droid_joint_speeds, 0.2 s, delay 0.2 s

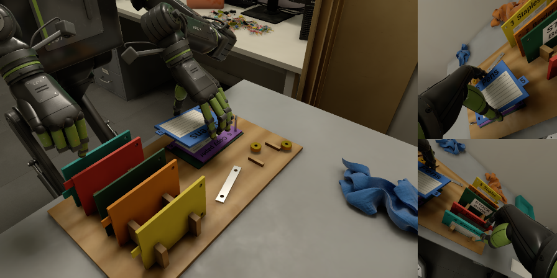R joints 87 63 -77 137 -119 87 -108, 405 -204 941, 0 0 -100, 100 1 0, 7, tips 15 31 124, 15 62 126, 6 44 74, -10 40 66, -22 39 59. L joints 59 20 -58 115 31 -109 64, 468 45 886, -2 3 -100, -100 1 2, 96, tips 18 13 123, 22 -103 125, 3 -102 122, -13 -113 118, -28 -110 98. Torso joints 339. Base. Camera 870 -370 1314, -51 58 -64, 75 66 -1

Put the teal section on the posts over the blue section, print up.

[-0.06, -0.03, -0.06, 0.00, -0.11, -0.03, -0.02, 0.93, 0.000, 0.000, 0.000, 0.000, 0.000, 0.000, 0.000, 0.000, 0.000, 0.000, 0.000, 0.000, 0.000, 0.000, 0.000, 0.28, 0.26, -0.31, 0.09, 0.24, 0.07, 0.06, 0.10, 0.000, 0.000, 0.000, 0.000, 0.000, 0.000, 0.000, 0.000, 0.000, 0.000, 0.000, 0.000, 0.000, 0.000, 0.000, -0.003, 0.000, 0.000, 0.00]
